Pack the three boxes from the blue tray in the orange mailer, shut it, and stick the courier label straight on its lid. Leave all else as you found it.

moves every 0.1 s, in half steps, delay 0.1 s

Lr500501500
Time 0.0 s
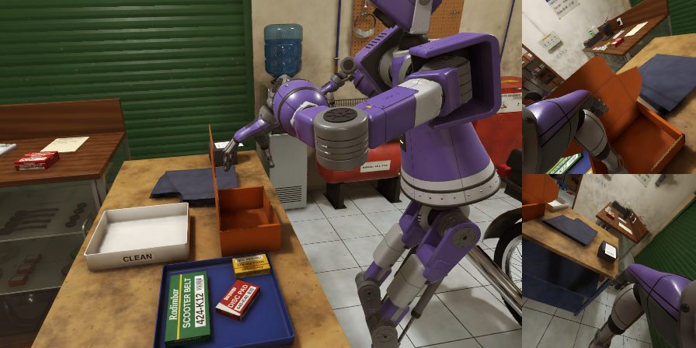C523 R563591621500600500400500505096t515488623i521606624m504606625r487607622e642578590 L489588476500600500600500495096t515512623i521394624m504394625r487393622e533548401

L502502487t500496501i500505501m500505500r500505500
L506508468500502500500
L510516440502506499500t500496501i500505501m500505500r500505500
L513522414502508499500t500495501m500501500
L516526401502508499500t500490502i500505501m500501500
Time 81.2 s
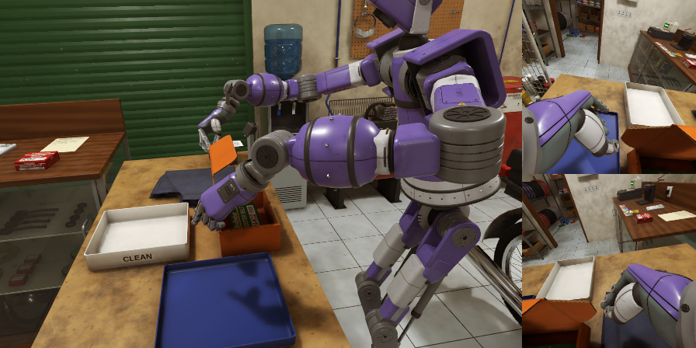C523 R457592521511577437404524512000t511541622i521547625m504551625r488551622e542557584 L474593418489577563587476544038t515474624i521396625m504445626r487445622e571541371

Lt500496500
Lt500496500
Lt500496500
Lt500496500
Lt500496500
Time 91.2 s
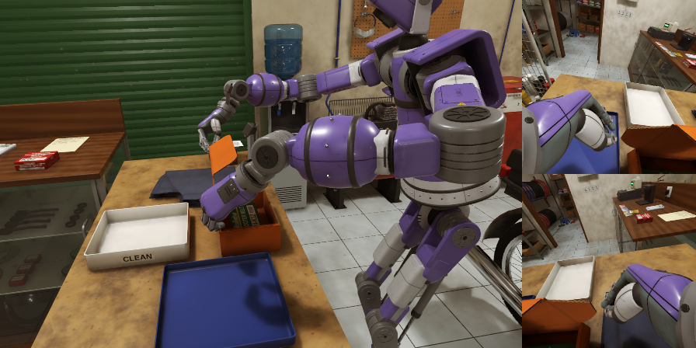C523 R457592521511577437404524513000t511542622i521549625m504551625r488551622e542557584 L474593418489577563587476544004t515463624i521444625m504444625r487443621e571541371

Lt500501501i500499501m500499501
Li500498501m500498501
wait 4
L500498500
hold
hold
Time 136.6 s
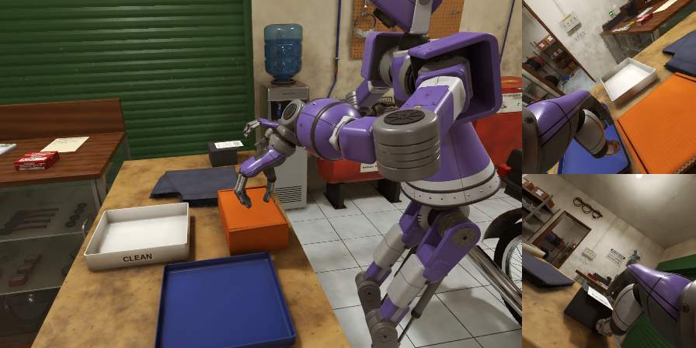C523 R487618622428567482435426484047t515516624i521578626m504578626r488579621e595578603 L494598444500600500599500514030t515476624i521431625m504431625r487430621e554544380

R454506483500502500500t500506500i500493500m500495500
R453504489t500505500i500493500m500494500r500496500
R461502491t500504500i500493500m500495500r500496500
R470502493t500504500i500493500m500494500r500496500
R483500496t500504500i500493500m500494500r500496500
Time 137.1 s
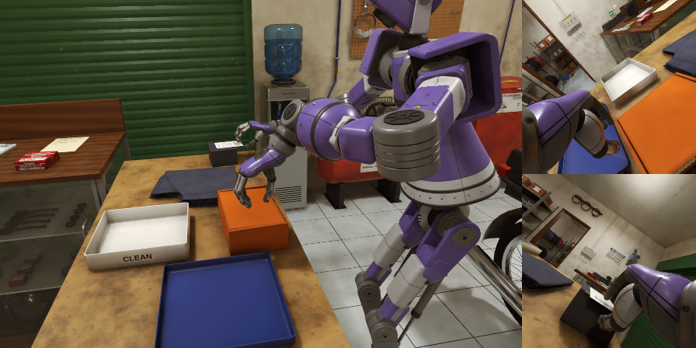C523 R476619618428567483435426485029t515524625i521566626m504569626r488572621e586580600 L494598444500600500599500514030t515476624i521431625m504431625r487430621e554544380

R494498499t500505500i500493500m500494500r500496500
Rt500505500i500493500m500494500r500496500
R500496500t500505500i500493500m500494500r500496500
R500496500t500505500i500492500m500494500r500496500
Rt500505500i500493499m500494500r500496500
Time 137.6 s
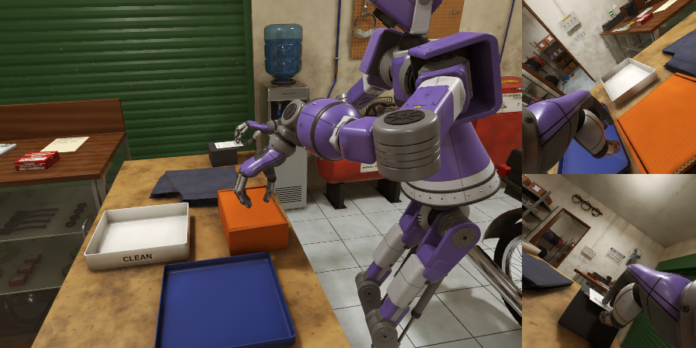C523 R474618618428567483435426485012t515531625i521556626m504560626r488566621e584579600 L494598444500600500599500514030t515476624i521431625m504431625r487430621e554544380

R500498500t500505500m500494500r500496500
Rt500501499m500494499r500496500
Rt500504499i500496499m500499499r500494500
Rt501510497i499492498m500499499r500489500
Rt501517495i499489496m500498498r500487500
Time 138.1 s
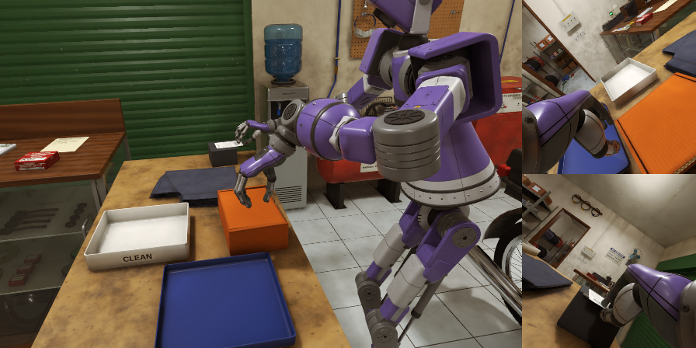C523 R474618618428567483435426485004t515534624i521552626m504553625r488558621e584579600 L494598444500600500599500514030t515476624i521431625m504431625r487430621e554544380

Rt502517494i499488495m500497498
R500500500t502517494i499487495m500496498
R496488498r500497498
R493474497t501515495r501496498
R491462496
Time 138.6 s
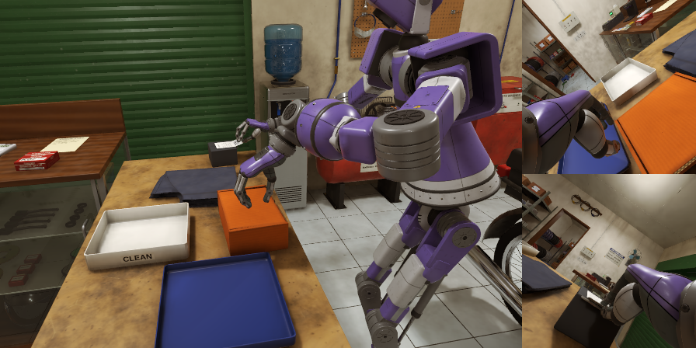C523 R474616618427567483435425485000t515538624i522550625m504551623r487549622e585579600 L494598444500600500599500514030t515476624i521431625m504431625r487430621e554544380

R489452497t501515495i497488495
R486442497
R487436494
R489438483500496500500t503513495m501496498
R493438469500492500500
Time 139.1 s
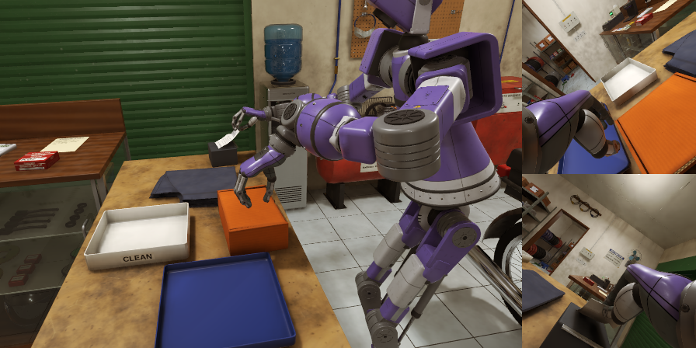C523 R471601617428567483435426485000t513539623i518549625m504552624r488546620e587572605 L494598444500600500599500514030t515476624i521431625m504431625r487430621e554544380

R500446446500486500500
R505454421500478500500e513480513
R510470407500472500500
R511484399500468500500
R510494402498468501500
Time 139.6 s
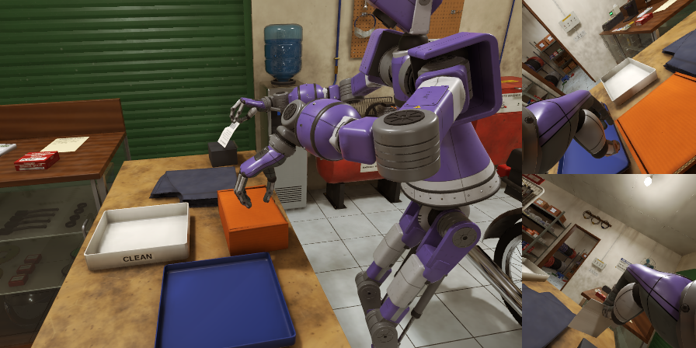C523 R472590597432567470438426473000t513539623i518549625m504552624r488546620e590566610 L494598444500600500599500514030t515476624i521431625m504431625r487430621e554544380

R511498397498466501500
R511500397500464500500
R511500399500464500500t505513496
R511502397500466500500
R511502397500466500500
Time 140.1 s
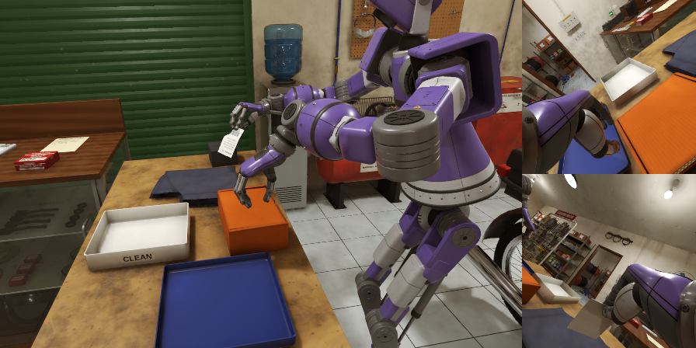C523 R475590569445567450450426455000t514539623i518549625m504551624r488546620e585566608 L494598444500600500599500514030t515476624i521431625m504431625r487430621e554544380

R510500398500466500500
R510500398499466498500
R510502398500466500500
R510502398500466500500
R510500395500466500500
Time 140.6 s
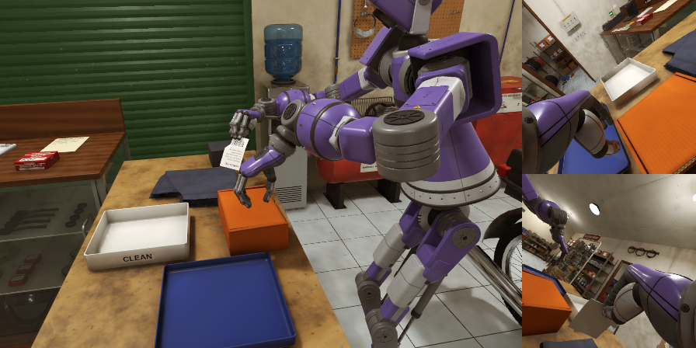C523 R479590540463567436467426441000t514539624i518549625m504551624r488546620e574570603 L494598444500600500599500514030t515476624i521431625m504431625r487430621e554544380

R510500398500466500500
R510500395499466498500
R507500394499466498500
R507500394500466500500
R509500393500466500500
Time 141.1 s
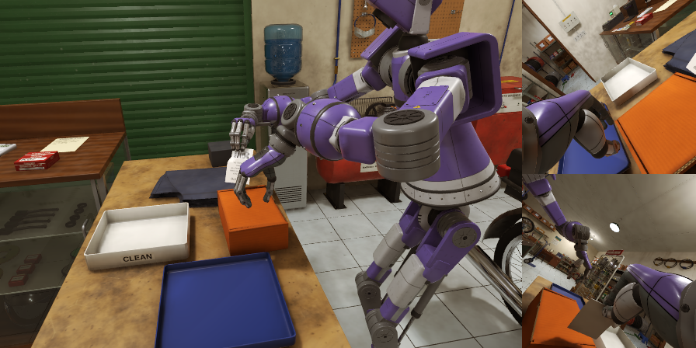C523 R482590511486567427487426434000t514539624i518549625m504551624r488546620e559573591 L494598444500600500599500514030t515476624i521431625m504431625r487430621e554544380

R510500395500466500500
R510500395500466500500
R509500396500468500500
R507502404500470500500
R507502428500476500500
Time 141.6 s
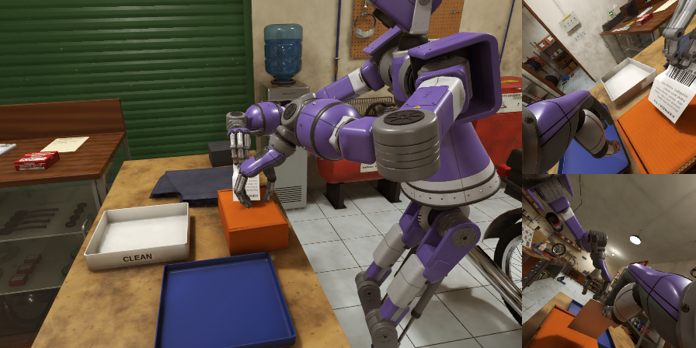C523 R486590483509567426508426434000t514539624i518549625m504551624r488546620e542573570 L494598444500600500599500514030t515476624i521431625m504431625r487430621e554544380

R506500452500484500500
R503500475500492500500
R500498488
R500500496
hold
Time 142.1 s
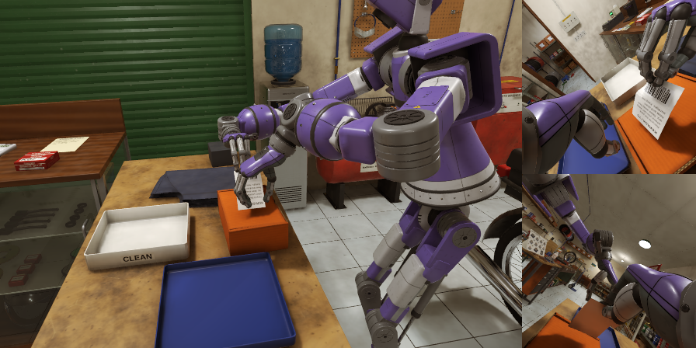C523 R487590474517567428515426435000t514539624i518549625m504551624r488546620e536571557 L494598444500600500599500514030t515476624i521431625m504431625r487430621e554544380

hold
hold
R501508502502504499500 L497506511
R502514503501508497500 L495512522
R503518505501510494500 L495518529
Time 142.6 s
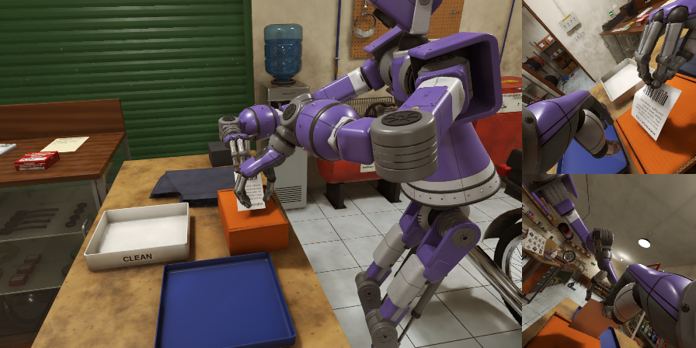C523 R487591473516567428513426434000t514539624i518549625m504551624r488546620e537571557 L494599445500600500599500514030t515476624i521431625m504431625r487430621e553544380

R503518505500510493500 L492520533e473508524
R501526509500508496500 L492522536
R498536515501506497500 L492520536
R496544524 L493524537
R495546526 L490522537
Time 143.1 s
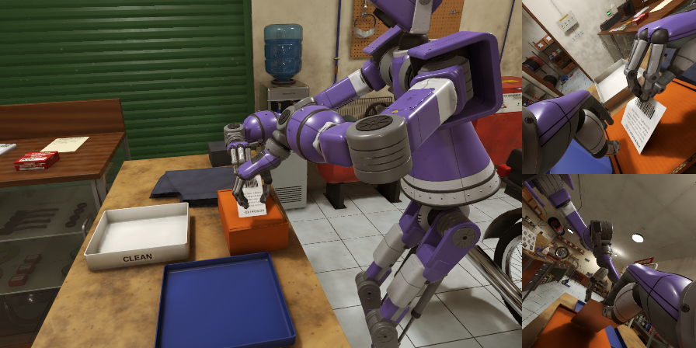C523 R487599476513567427505426433000t514539624i518549625m504551624r488546620e540575560 L492605454500600500599500514030t515476624i521431625m504431625r487430621e546548387

R494546528 L492522533
R494546525 L494524528
R495542522 L497526521
R498536515 L498526515
R498522508 L497522511
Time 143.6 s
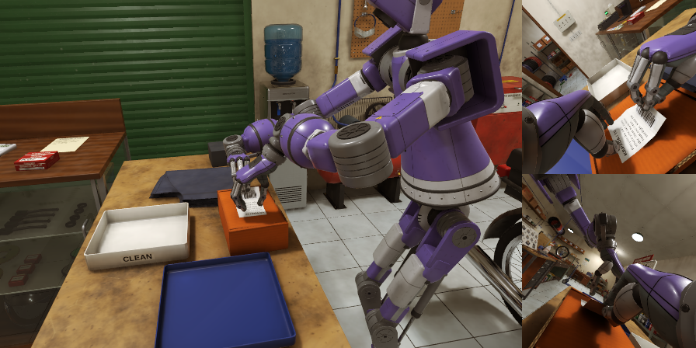C523 R486610483513567427505426433000t514539624i518549625m504551624r488546621e541577557 L490611462500600500599500514030t515476624i521431625m504431625r487430621e540553394

L498522508
L499520503
L500516500
L500508500
R500502500
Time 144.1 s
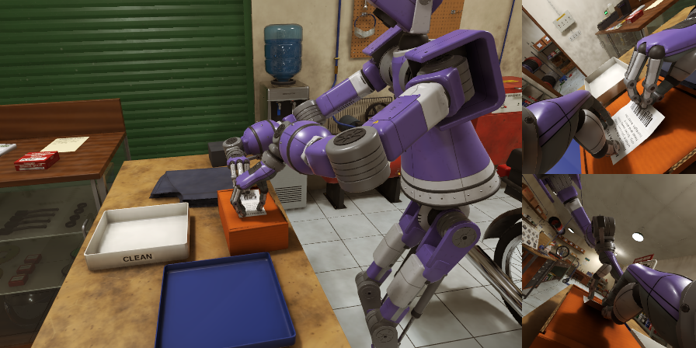C523 R486612484513567427505426433000t514538624i518548625m504551624r488548621e540577556 L489615463499600500599501514029t515476624i521432625m504431625r487430621e540556396

Rt505515495m500498500r500497498
Li500498501
Rt504511496i501491496
R500500500t501504499i501497499m500499499r501499500 Lm500499500
Rt500499500i500501500m500501499r500501500
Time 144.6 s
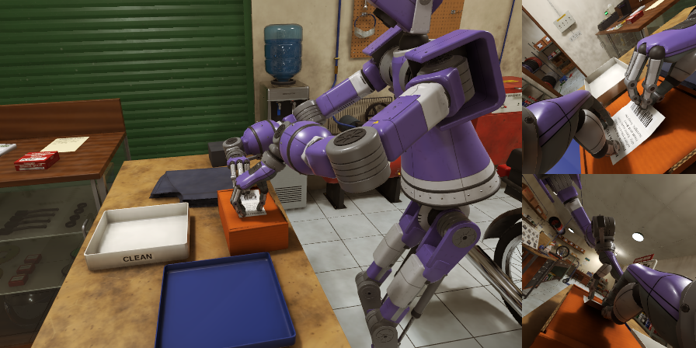C523 R486612484513567427505426433000t514538624i519548625m504551624r487548621e540577556 L489615463499600500599501514029t515476624i521432625m504431625r487430621e540556396

R498498504t500499500i499501500m500502499r500502500 Li500497501
R498498508t500498500i499502500m500502500r500502500
R495498515t501498500i499502500m500503500r500503500
R493498523t501494500i499508501m500506501r500507500 Li500497501
R491494531t502488500i500518501m500511501r500514501 Li500497501
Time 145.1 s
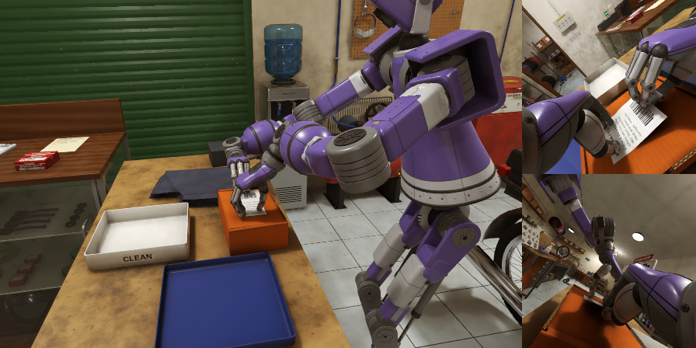C523 R485612485514567427505426433002t514536624i518551625m504554623r488551621e540577556 L489615464499600500599501513030t515476624i521431625m504430625r487430621e540556396

R492494533t502487500i502514501r500511500
R493496530t502489500i503507500m500507501r500509500
R493496523t501496500
R495496510t500504500r500503500
Rt499506500 Li500498500
